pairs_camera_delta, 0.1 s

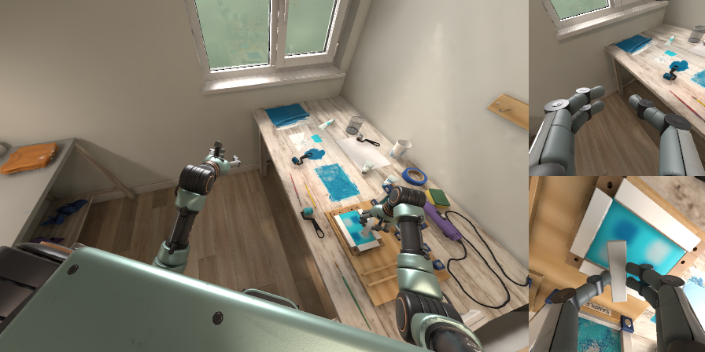R 446 209 744, -1 59 81, -76 -53 38, 18, tips 0 -16 144, 12 19 146, -12 19 146. L -141 -78 684, 16 -38 91, 95 32 -3, 34, tips 0 26 145, 12 -25 146, -12 -25 146. Base. Head 14 52. Camera 786, 0 -61 -79

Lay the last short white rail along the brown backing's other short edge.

R: position x=-31 y=-38 z=+28 rotation rx=+0.4 ry=+10.3 rz=+14.8 grip=-15 thumb thumb_x=+0 thumb_y=+25 thumb_z=-13 index index_x=+0 index_y=-22 index_z=-9 middle middle_x=+0 middle_y=-22 middle_z=-9 | L: position x=+0 y=+0 z=+0 grip=+1 thumb thumb_x=+0 thumb_y=+0 thumb_z=+0 index index_x=+0 index_y=-1 index_z=+0 middle middle_x=+0 middle_y=+0 middle_z=+0 | base forward=+0 left=+0 turn_left=+0.0
